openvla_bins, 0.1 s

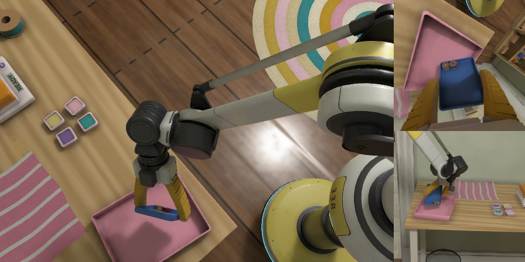R -83 199 833, 6 83 55, 93 14 -33, 96. Camera 964, 0 -35 -94

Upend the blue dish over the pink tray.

128 126 128 115 128 133 194
